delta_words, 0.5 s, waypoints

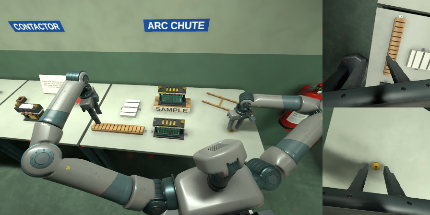R 430 882 613, 0 100 0, -99 0 -15, 44. L -381 645 548, 0 100 0, -17 0 98, 60. Base. Camera 923, -4 73 68, 100 6 0

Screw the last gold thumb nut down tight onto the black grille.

R down 25 near 1 L right 0 B500500500
